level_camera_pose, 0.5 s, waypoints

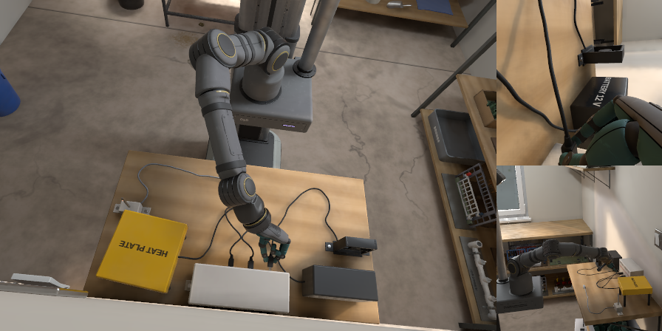R 134 702 105, -5 78 -62, 100 0 -7, 3, tips 13 28 104, 13 49 106, 6 38 54. Base. Camera 751, 10 89 45, 99 -11 0
R534676276495578438600500493003t500500500i500500500m500500500 B500500500

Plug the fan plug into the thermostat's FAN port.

R533676273495578438600500493000t501506498i501492498m500500499
